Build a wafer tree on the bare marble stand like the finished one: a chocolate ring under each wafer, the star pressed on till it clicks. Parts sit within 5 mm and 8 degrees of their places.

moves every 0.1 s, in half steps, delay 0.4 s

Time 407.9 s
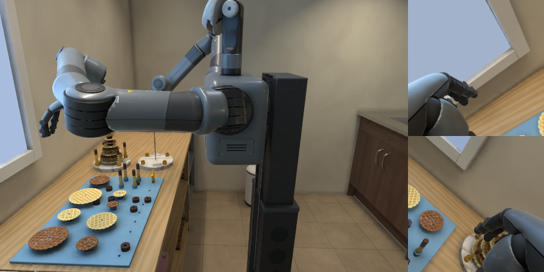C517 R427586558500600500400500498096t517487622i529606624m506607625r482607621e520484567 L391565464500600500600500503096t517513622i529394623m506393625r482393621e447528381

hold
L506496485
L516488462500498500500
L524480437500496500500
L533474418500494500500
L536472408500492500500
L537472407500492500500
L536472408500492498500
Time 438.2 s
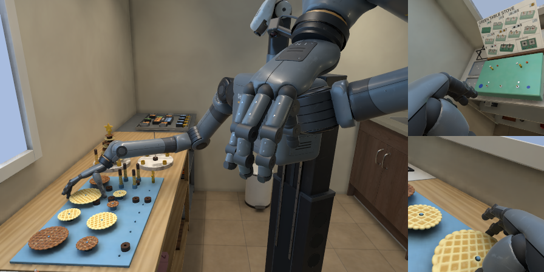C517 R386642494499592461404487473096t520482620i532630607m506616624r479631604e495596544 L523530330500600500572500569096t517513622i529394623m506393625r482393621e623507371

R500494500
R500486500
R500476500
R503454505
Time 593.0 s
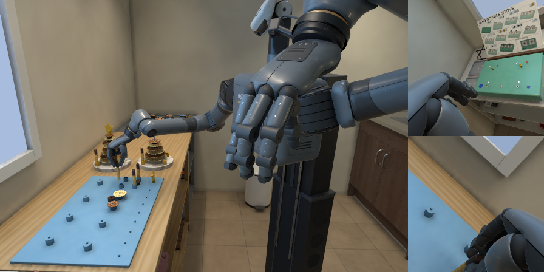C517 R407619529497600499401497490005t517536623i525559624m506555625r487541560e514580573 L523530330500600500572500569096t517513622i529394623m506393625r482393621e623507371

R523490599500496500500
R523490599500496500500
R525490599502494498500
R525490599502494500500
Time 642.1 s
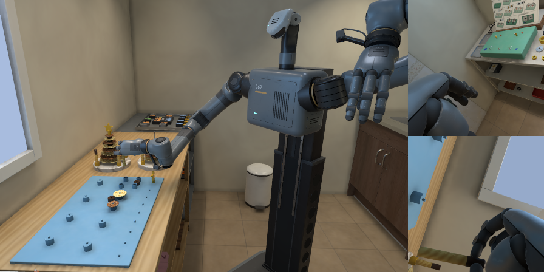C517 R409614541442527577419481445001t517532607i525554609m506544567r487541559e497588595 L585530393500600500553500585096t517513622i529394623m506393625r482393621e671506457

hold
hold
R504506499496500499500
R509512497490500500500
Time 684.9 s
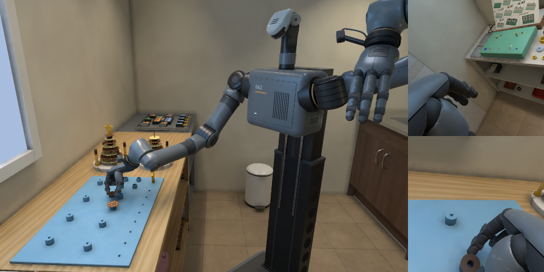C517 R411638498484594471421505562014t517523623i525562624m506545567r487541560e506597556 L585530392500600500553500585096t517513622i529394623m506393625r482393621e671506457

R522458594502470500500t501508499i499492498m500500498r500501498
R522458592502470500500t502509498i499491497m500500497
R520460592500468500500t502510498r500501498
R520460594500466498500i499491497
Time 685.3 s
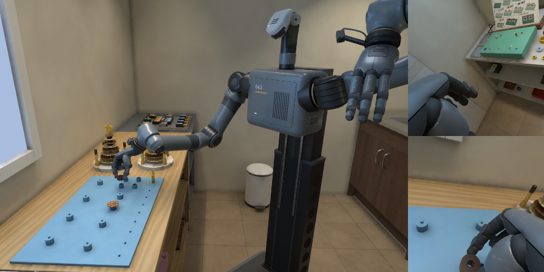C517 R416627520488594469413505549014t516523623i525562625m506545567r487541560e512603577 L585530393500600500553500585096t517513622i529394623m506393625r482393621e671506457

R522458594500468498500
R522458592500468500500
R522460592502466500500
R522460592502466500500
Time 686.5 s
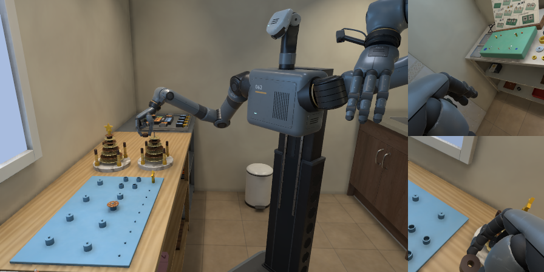C517 R429599582512594469403505478013t516523623i525561625m506545564r486543557e527590622 L585530393500600500553500585096t517513622i529394623m506393625r482393621e671506457

R507512531t502508499i499492498m500500499r500500499
R502508510t503505499i500495498
R500502502502500500500t503504500i500496499m500500501r500499501
Rm500500503r500499503
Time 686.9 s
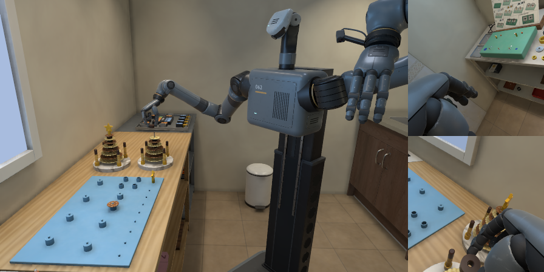C517 R433596600515594470405505468013t516523623i525561625m506545564r486543557e530586626 L585530393500600500553500585096t517513622i529394623m506393625r482393621e671506457

Rt501504500
R503500492m500500502
R509502479
R510504473
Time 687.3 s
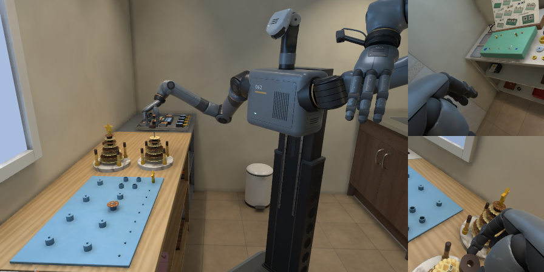C517 R433597601515594471405505468014t518523624i525562625m506545565r487542558e530586626 L585530392500600500553500585096t517513622i529394623m506393625r482393621e671506457

R510506475t500504499i500496499m500500501r500499501
R507508483m500499502
R503512492r500499501
R500514500r500500501
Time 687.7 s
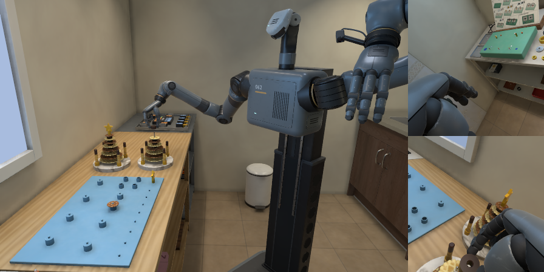C517 R435598598515594471405506469014t518522624i525562625m506545566r487542559e532587626 L585530393500600500553500585096t517513622i529394623m506393625r482393621e671506457

R500516502
R500518500t500505499
R500520500
R500522500m500501499
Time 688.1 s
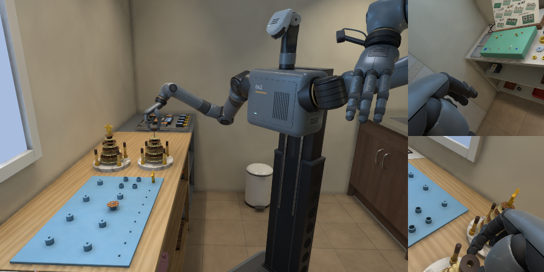C517 R436600595515594471405506469014t517523624i525562625m506544568r487541560e533588625 L585530393500600500553500585096t517513622i529394623m506393625r482393621e671506457

R500522500r500500499
R500520500
R500516500
R500510500
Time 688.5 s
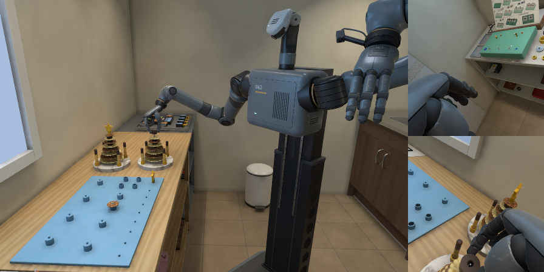C517 R436604595515594471405506468014t517523623i525562625m506544568r487541561e535590624 L585530392500600500553500585096t517513622i529394623m506393625r482393621e671506457

hold
hold
R500500500
hold
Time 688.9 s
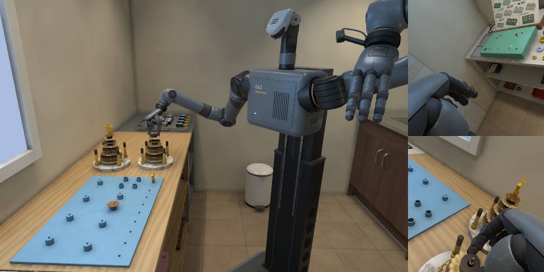C517 R436608595515594471405506468014t517523623i525562625m506544567r487541560e535590624 L585530393500600500553500585096t517513622i529394623m506393625r482393621e671506457

R500500500500502500500t501502500i500498499
R500500500500504500500t500501500i500499500
Rt500499500i500501500
Rt500498500i500502500
Rt500497500i500502500
Rt500497500i500503500
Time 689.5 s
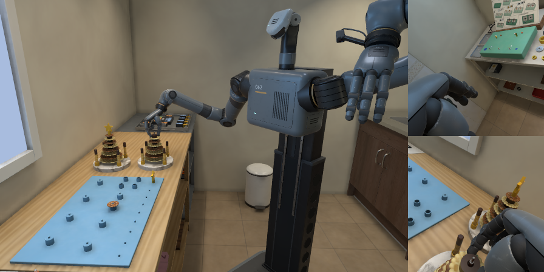C517 R436608595515594471405506470014t517523624i525563625m506545567r487541560e536591624 L585530393500600500553500585096t517513622i529394623m506393625r482393621e671506457

Rt500492500i501511500m500500503r500499503
R500496498t500488500i501516500m500499505r500499505
R498482488t500484500i502519500m500500505r500499505
R494468471500498500500t500489500m500500504r500500504
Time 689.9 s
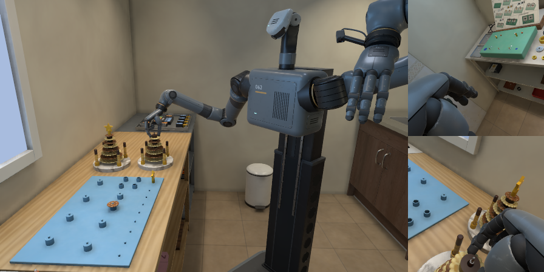C517 R436608595515594471405506470019t517520624i525565625m506545567r487541560e536591623 L585530393500600500553500585096t517513622i529394623m506393625r482393621e671506457

R489476442t500495500m500500503
R483492414t500501500
R479508402500502500500t500501500
R479520400
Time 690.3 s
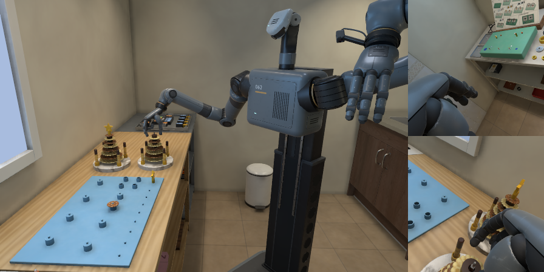C517 R436605592515594471405506470043t517505624i527585625m506544573r487540565e534590624 L585530393500600500553500585096t517513622i529394623m506393625r482393621e671506457

R481526402498504502500
R480528404
R482530404500504502500
R480530404
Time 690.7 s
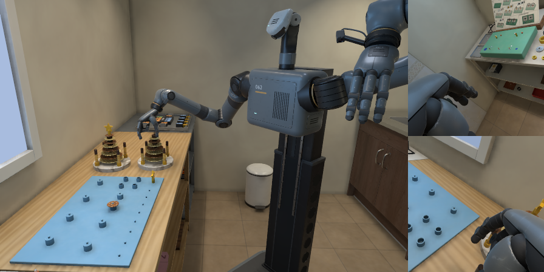C517 R432605575515595471405506470044t517505624i527586625m506544575r487540566e529591621 L585530392500600500553500585096t517513622i529394623m506393625r482393621e671506457

R480530404500504502500
R480530404500504502500
R480530404500504502500
R480530404
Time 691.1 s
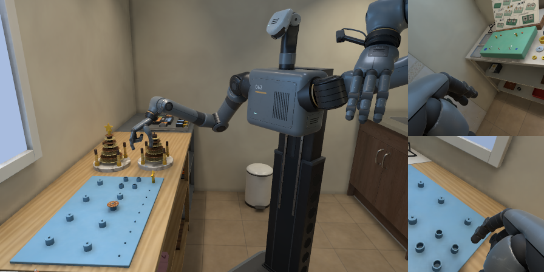C517 R429612553513595470404505473044t517505624i527586625m506544575r487540566e522595613 L585530393500600500553500585096t517513622i529394623m506393625r482393621e671506457

R482530404500504502500
R482530404
R480530404500504502500
R480530404
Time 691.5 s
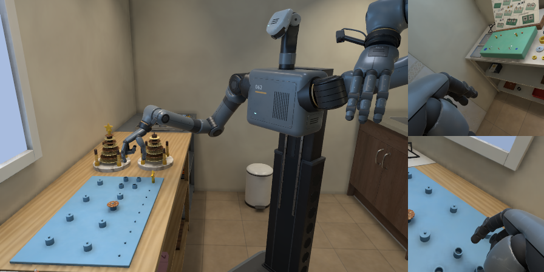C517 R424618531512595470403504475044t517505624i527586625m506544575r487540566e515598602 L585530393500600500553500585096t517513622i529394623m506393625r482393621e671506457

R480532404500504502500
R480534406
R482534408
R483536414498502502500
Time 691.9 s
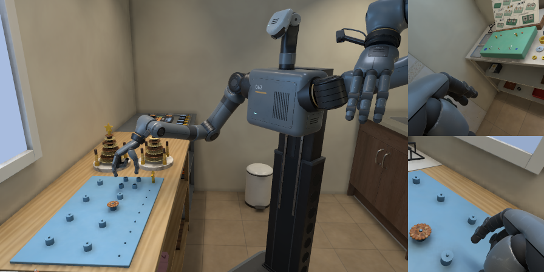C517 R421625510510595470403503478044t517505624i527587625m506544575r487540566e509599587 L585530393500600500553500585096t517513622i529394623m506393625r482393621e671506457

R488536435
R492532460
R497518481
R499506496
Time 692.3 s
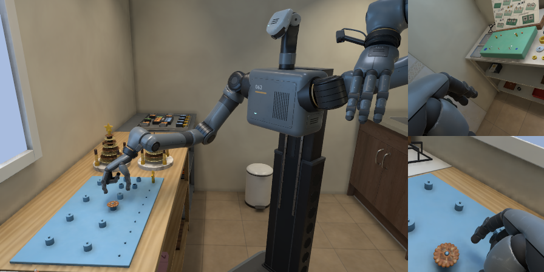C517 R416634486509595470402503479044t517505624i527587625m506544575r487540566e503597567 L585530392500600500553500585096t517513622i529394623m506393625r482393621e671506457

hold
hold
R500508502t500501500i500499500
R500516502502498500500t500506500i499493500
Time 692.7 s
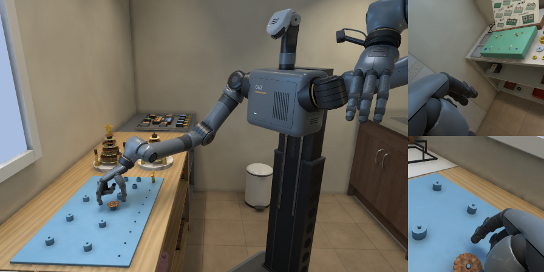C517 R416638480509595470402502479044t517505624i527587625m506544575r487540566e502596561 L585530392500600500553500585096t517513622i529394623m506393625r482393621e671506457

R500512502t500510500i499489500
Rt500510500i499489500
R500500500t500509500i499490500
Rt500507500
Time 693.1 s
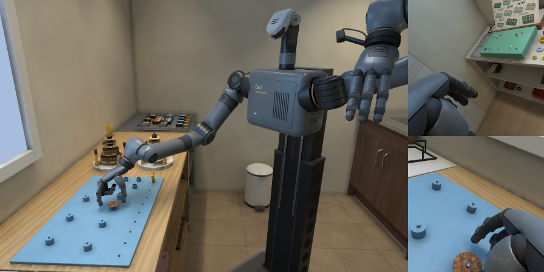C517 R416639481508595470402502479043t517505624i527586625m506544575r487540566e502596561 L585530392500600500553500585096t517513622i529394623m506393625r482393621e671506457

Rt500498500i500498500
Rt501499500i500495499m500500499r500500499
Rt501502499i500493498m500500497r500500497
hold
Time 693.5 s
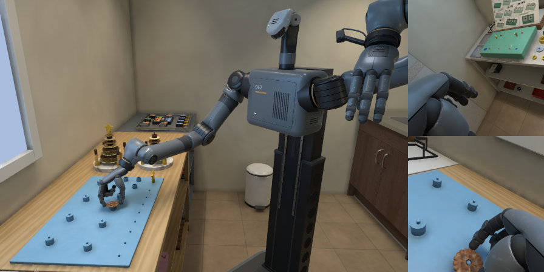C517 R415640481508595471402502479025t516517624i526573625m506544575r487540566e502596561 L585530393500600500553500585096t517513622i529394623m506393625r482393621e671506457

Rt500507499i499492499m500500497r500500497
Ri499493499m500500497r500500497
Rm500500497
Rm500500497r500500497
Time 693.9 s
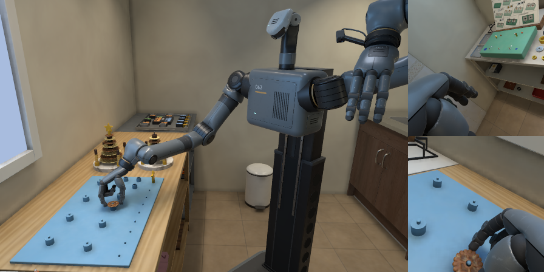C517 R415641481508595471402502479026t517515624i526570625m506544573r487540564e502596561 L585530392500600500553500585096t517513622i529394623m506393625r482393621e671506457

Rm500500497
R500496500
R500492500m500500497r500501498
R500486500
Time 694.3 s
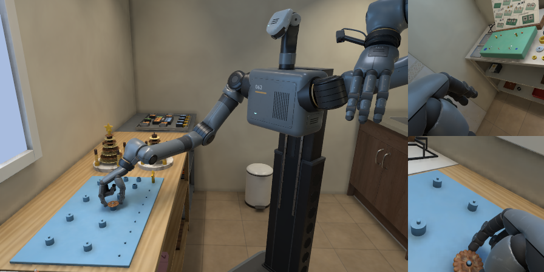C517 R415640481508595471402502479024t516516623i526570625m506544569r487540561e502596561 L585530392500600500553500585096t517513622i529394623m506393625r482393621e671506457

R501480506
R505470531
R509460560
R514458581
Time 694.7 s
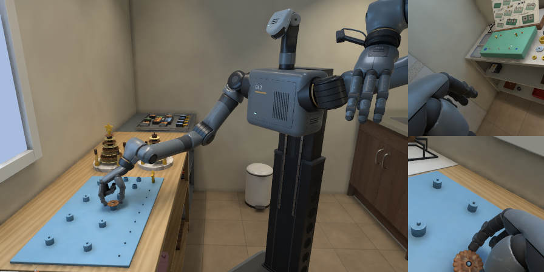C517 R415639481509595471402502479024t516516623i526569625m506544565r487541558e502596561 L585530392500600500553500585096t517513622i529394623m506393625r482393621e671506457

R516460594
R517464600
R519466600
R519466600e525500577
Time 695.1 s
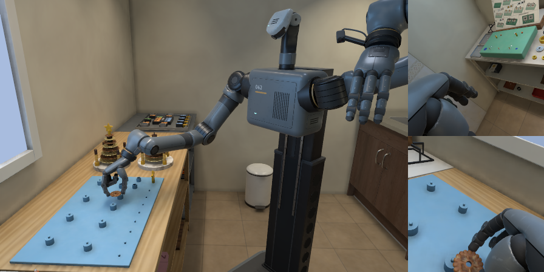C517 R417632489508595470402502479024t516516623i526569625m506544565r487541558e503597567 L585530392500600500553500585096t517513622i529394623m506393625r482393621e671506457

R517466600
R517466602500500500500
R517466602
R517466600
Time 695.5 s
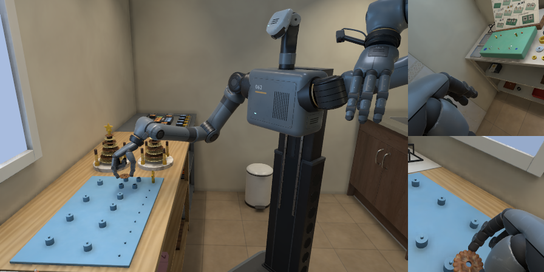C517 R421623514508595470402502479024t516516623i526569625m506544565r487541558e509600588 L585530392500600500553500585096t517513622i529394623m506393625r482393621e671506457

R517466600
R517466600
R519468598
R517466600
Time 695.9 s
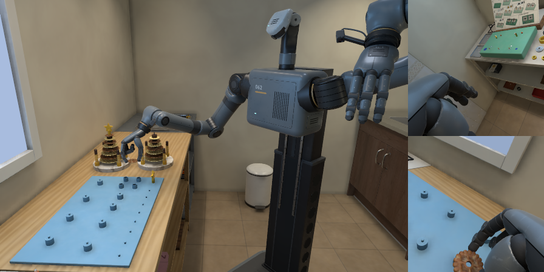C517 R424615536508595470402501479024t516516623i526569625m506544565r487541558e516598602 L585530393500600500553500585096t517513622i529394623m506393625r482393621e671506457

R517466600
R517466598
R517468598
R517468600
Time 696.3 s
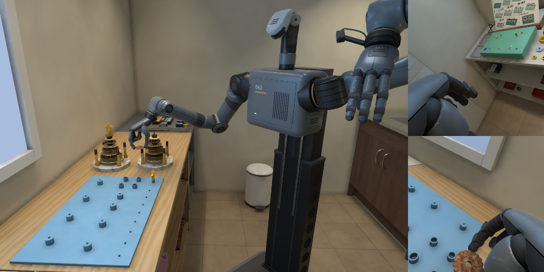C517 R427609556508595470402502479024t516516623i526569625m506544565r487541558e522596611 L585530393500600500553500585096t517513622i529394623m506393625r482393621e671506457

R517470600
R517476600t502506500m500501500r500501500
R518484594
R513500573
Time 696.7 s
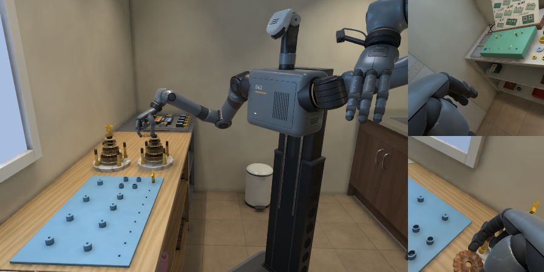C517 R430600581508595470402502479024t516516623i526569625m506544565r487541558e530591621 L585530392500600500553500585096t517513622i529394623m506393625r482393621e671507457

R507514546
R503512521
R501504506502502500500
hold
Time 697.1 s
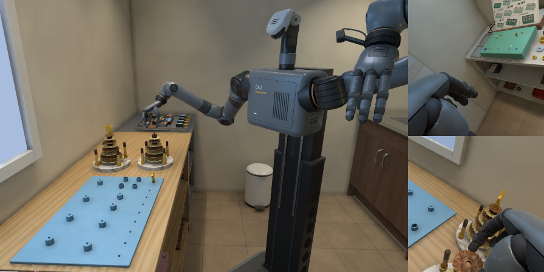C517 R434597601508595469402502479025t517516624i526569625m506545565r487542558e534588625 L585530393500600500553500585096t517513622i529394623m506393625r482393621e671506457

hold
R505502481
R508506463
R507508465
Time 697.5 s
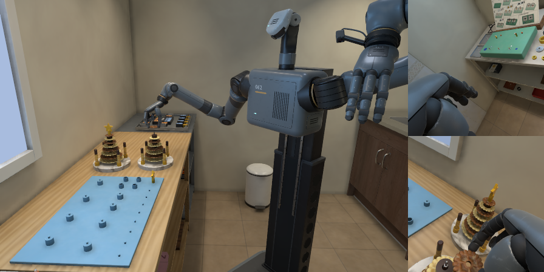C517 R434598603508595470402502480025t517516624i526569625m506545565r487542558e536589626 L585530392500600500553500585096t517513622i529394623m506393625r482393621e671506457

R506510475
R504512486
R501514496
R500516500
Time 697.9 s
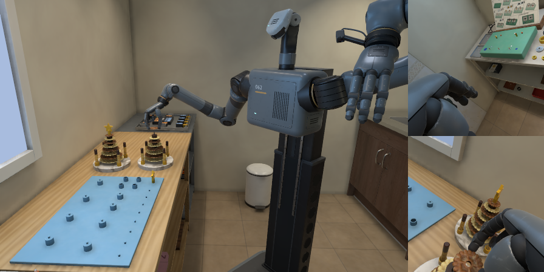C517 R435600598508595470402502480025t517516624i526569625m506545565r487542558e537590625 L585530393500600500553500585096t517513622i529394623m506393625r482393621e671506457

R500518500
R500518500
R500518500
R500514500
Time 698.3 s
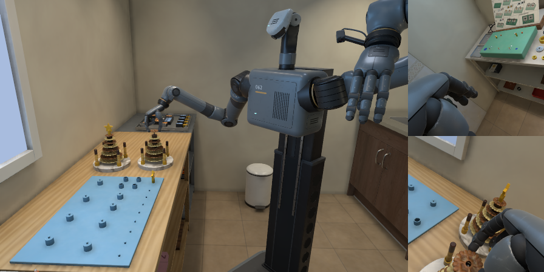C517 R436603596508595470402502480025t517516624i526569625m506545565r487542558e538591624 L585530393500600500553500585096t517513622i529394623m506393625r482393621e671506457

R500508500
hold
hold
R500500500500502500500t500505499i500496499
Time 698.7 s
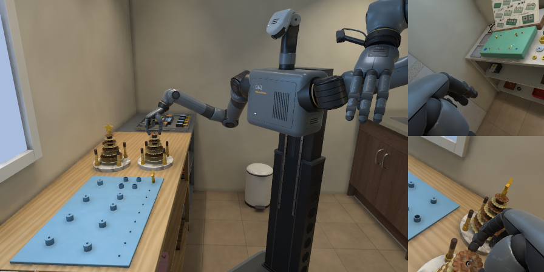C517 R436606596508595470402502480025t517516624i526569625m506545565r487542558e539592623 L585530392500600500553500585096t517513622i529394623m506393625r482393621e671506457

R500500500500504500500t500502500i500498500
Rt500499500i500501500
Rt500498500i500501500
Rt500498500i500502500
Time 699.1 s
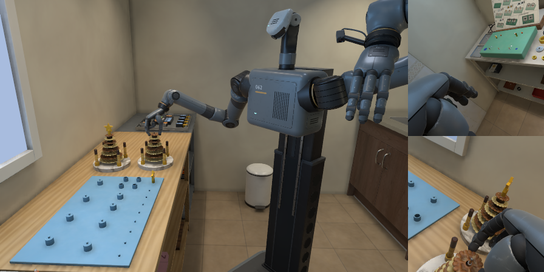C517 R436607596508595470402502480025t517516624i526569625m506545565r487542558e539592623 L585530392500600500553500585096t517513622i529394623m506393625r482393621e671506457

Rt500497500i500502500
Rt501495500i501507500m500500502r500499501
Rt500493500i501511500m500499505r500499505
R502494490t500496500m500500506r500499505
